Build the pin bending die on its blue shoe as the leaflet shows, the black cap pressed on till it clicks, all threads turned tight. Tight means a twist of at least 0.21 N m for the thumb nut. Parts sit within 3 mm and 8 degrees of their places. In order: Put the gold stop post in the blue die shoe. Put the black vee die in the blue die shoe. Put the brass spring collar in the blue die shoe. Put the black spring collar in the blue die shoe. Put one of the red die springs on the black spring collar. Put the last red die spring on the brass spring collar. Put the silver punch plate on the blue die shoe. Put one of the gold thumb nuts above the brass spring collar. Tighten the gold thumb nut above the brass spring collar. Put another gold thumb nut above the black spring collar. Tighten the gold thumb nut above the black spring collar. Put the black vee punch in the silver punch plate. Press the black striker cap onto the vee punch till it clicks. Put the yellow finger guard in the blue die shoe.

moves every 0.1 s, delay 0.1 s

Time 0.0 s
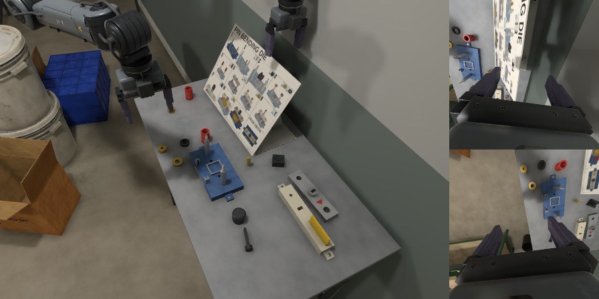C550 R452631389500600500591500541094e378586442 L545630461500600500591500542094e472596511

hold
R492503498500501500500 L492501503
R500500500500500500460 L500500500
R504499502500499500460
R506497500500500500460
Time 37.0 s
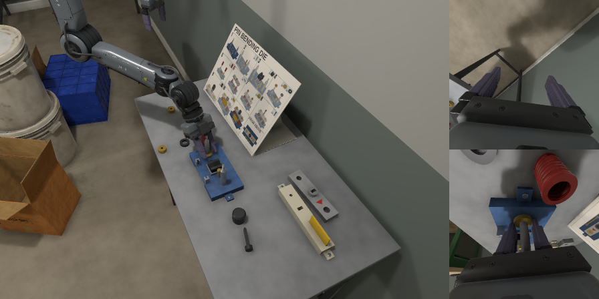C550 R486698411532587462577500563032e388623463 L420671584500600500549500587094e333598605

hold
hold
R500500500500500500513
hold
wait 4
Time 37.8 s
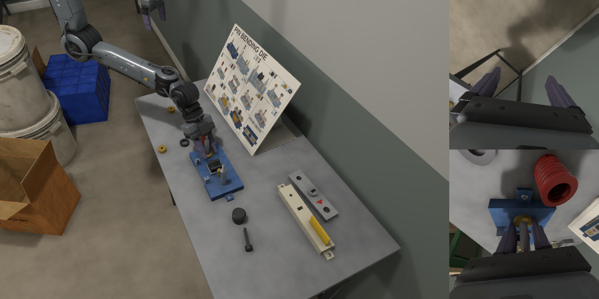C550 R486698411532587462577500563039e389623463 L420671584500600500549500587094e333598605

hold
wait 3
R500486500
R500473500
R500468499
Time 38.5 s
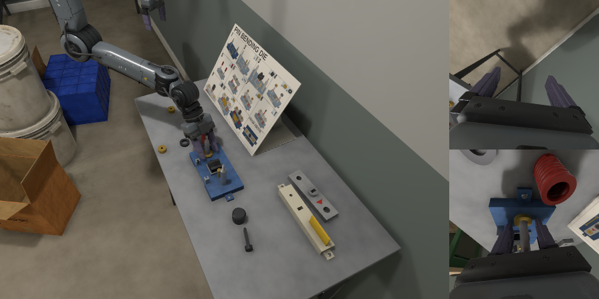C550 R486696411532587462577500563045e388623463 L420671584500600500549500587094e333598605

R498467500
R494463505
R487463511500500500514
R475479519
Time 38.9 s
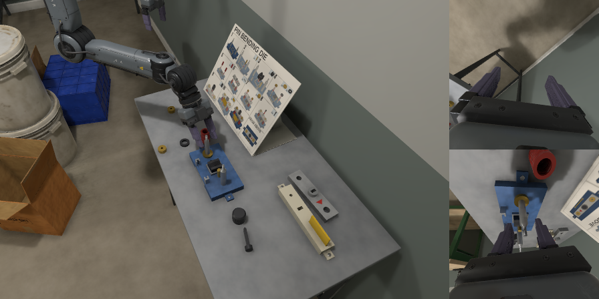C550 R484680412532587462577500564045e383623461 L420671584500600500549500587094e333598605

R467499526
R466518527e466494507
R470530524
R476538518
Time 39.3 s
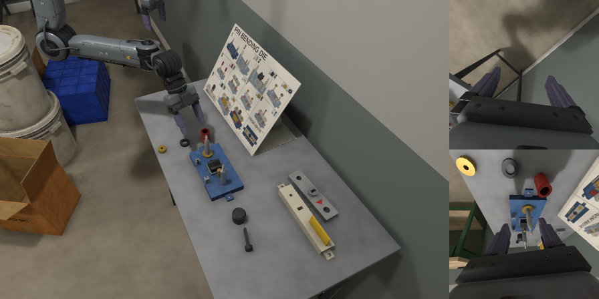C550 R472678422532587462577500564059e369621461 L420671584500600500549500587094e333598605

R483541514
R490536509
R495527504
R499515501
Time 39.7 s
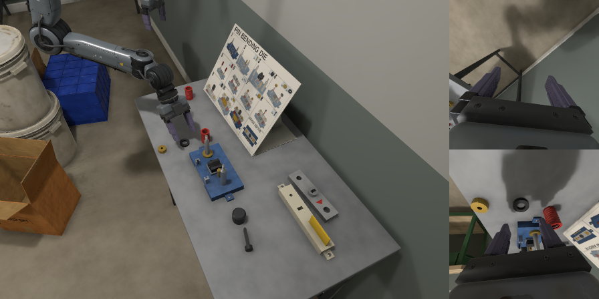C550 R464695429532587462577500563059e365620468 L420671584500600500549500587094e333598605

hold
hold
hold
R500507500
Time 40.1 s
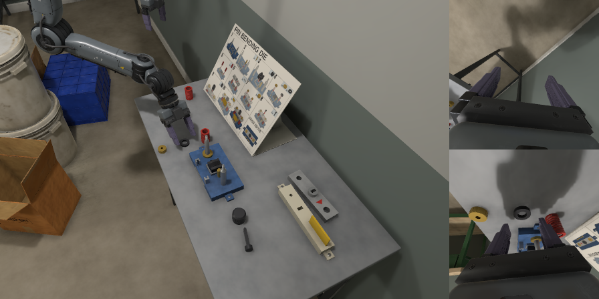C550 R464698429532587462577500563059e365620468 L420671584500600500549500587094e333598605

R500513501500500500483
R500512501
R500508500
R500505500
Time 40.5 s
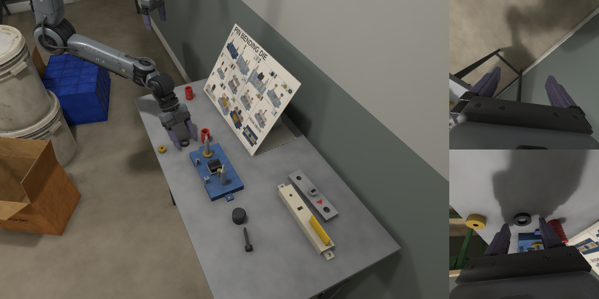C550 R464703429532587462577500563059e367620469 L420671584500600500549500587094e333598605

hold
R500500500
R500500500500500500483
hold
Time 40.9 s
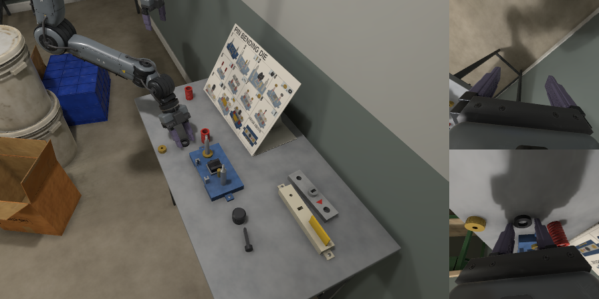C550 R464704429532587462577500563036e367620469 L420671584500600500549500587094e333598605

R500500500
hold
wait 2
R500494500500499500504
R500486500
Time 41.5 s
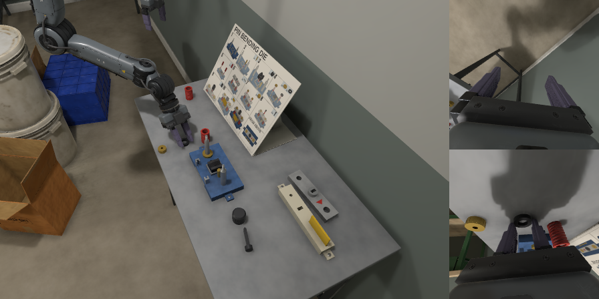C550 R464703429532587462577500564032e367620469 L420671584500600500549500587094e333598605

R500476499
R500467499
R503458497500498500500
R506452493499496500500
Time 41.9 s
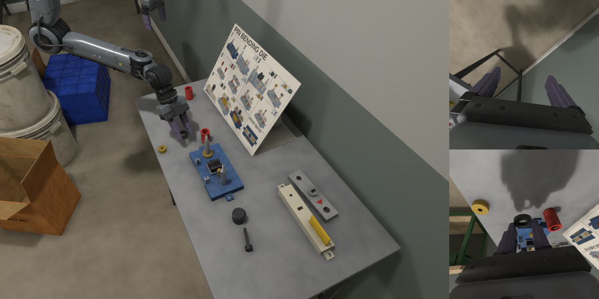C550 R464691429532587462576500565032e364619468 L420671584500600500549500587094e333598605

R512452484499495500500
R518457477500495500500
R524465470500495500500
R528474464500495500500
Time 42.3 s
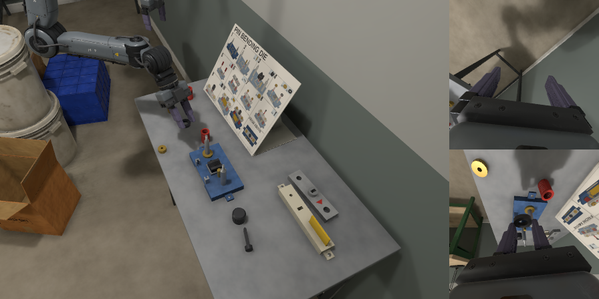C550 R470671421535586464571500570032e363619462 L420671584500600500549500587094e333598605

R530483461500495500500
R531491459500495500500
R532497458500495500500
R532502458500495499500
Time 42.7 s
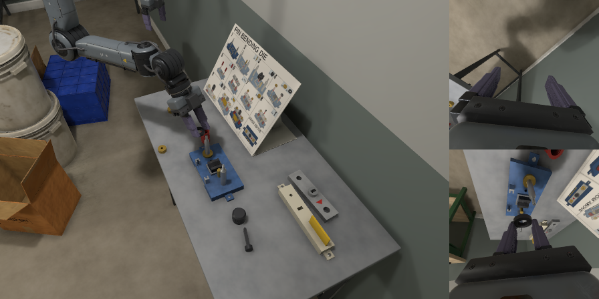C550 R483665403538587467566500576032e380623464 L420671584500600500549500587094e333598605

R532507458500495499500
R530511461500495500500
R523513468500496500500
R516514477500497500500
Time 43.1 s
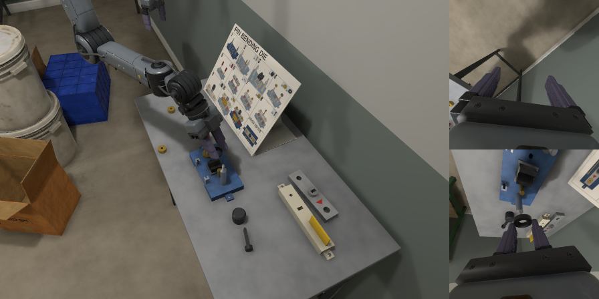C550 R497669386540587471560499580032e401622458 L420671584500600500549500587094e333598605

R508510489
hold
hold
hold
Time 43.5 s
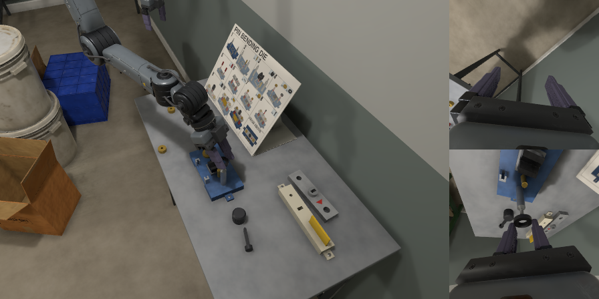C550 R500672382541587472558499582032e407620454 L420671584500600500549500587094e333598605

hold
R501509499500500499500
R502518498
R501520499499500499500
R501518500
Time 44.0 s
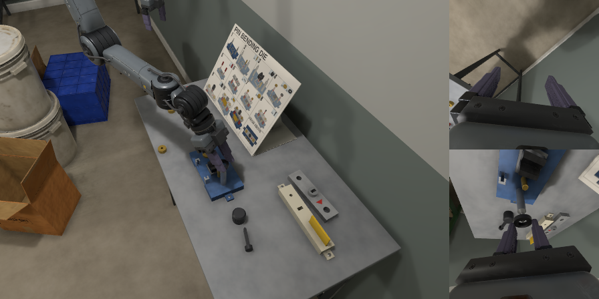C550 R500676381541587472558499581032e407620453 L420671584500600500549500587094e333598605

R500523500
R500528500
R500531500
R500531500
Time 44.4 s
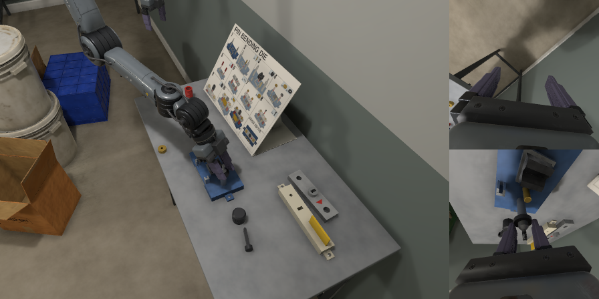C550 R500687381542586471558499581032e408620452 L420671584500600500549500587094e333598605

R500525500
R499517500
hold
R500502500
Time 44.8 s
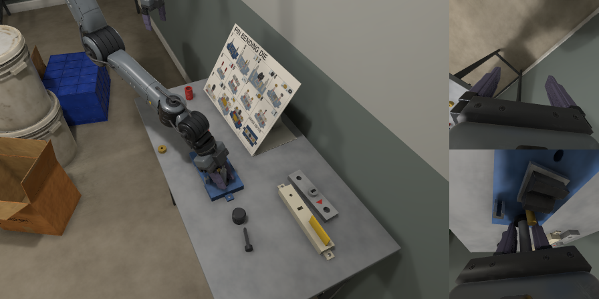C550 R500698381542586471558499581032e410619450 L420671584500600500549500587094e333598605

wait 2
R500500501500500500513
hold
R500500500
hold
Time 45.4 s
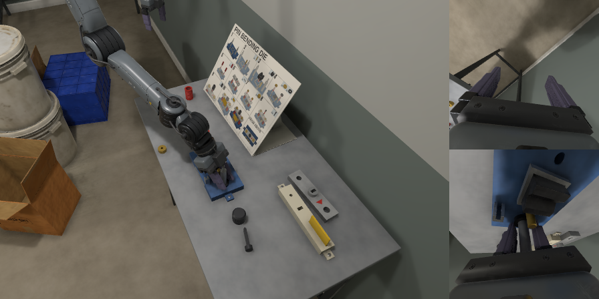C550 R500698381542586471558499581032e411619450 L420671584500600500549500587094e333598605

hold
hold
hold
hold
R500486500
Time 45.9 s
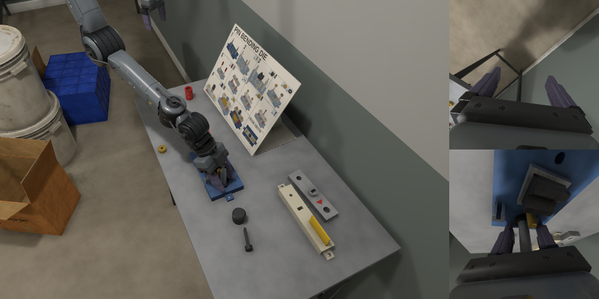C550 R500698381542586471558499581045e411619450 L420671584500600500549500587094e333598605

R500472500
R500467500
R500465501
R499458504
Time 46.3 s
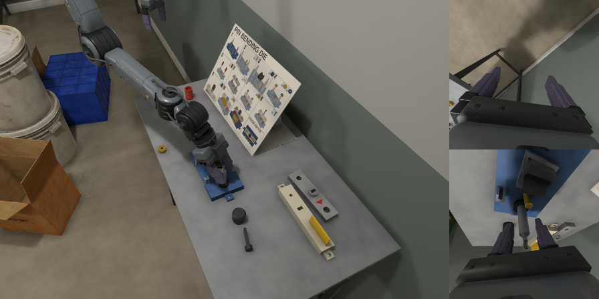C550 R500686381542586471558499581045e408620452 L420671584500600500549500587094e333598605

R497455511500499500500
R491463525500498499500
R486475540499497499500
R483487549499496499500
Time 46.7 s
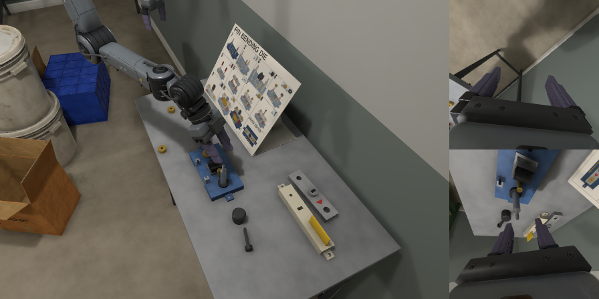C550 R497669389544585471556499583045e402622458 L420671584500600500549500587094e333598605

R483492550499497499510
R484495550499497499500
R483497551499497499500
R483500552500497498500
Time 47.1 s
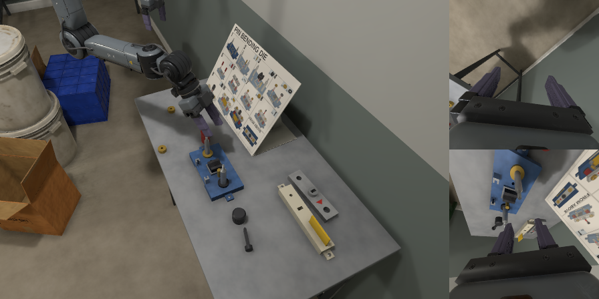C550 R490665411546584472552500585046e386623467 L420671584500600500549500587094e333598605

R483501551500497498500
R483502550499496499500
R483503550499496499500
R483505551499497499500
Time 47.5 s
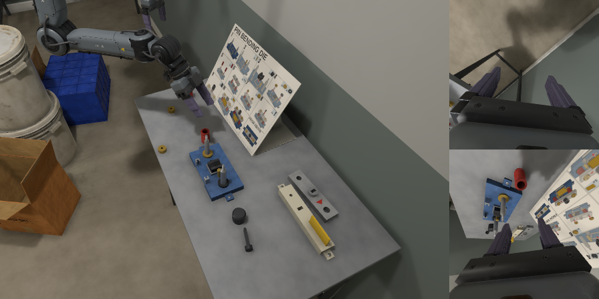C550 R482665434549583474548500588055e369621468 L420671584500600500549500587094e333598605

R483506551499497499500
R483508550499497499500e484495509
R483509550500497499500
R483511551500497499500
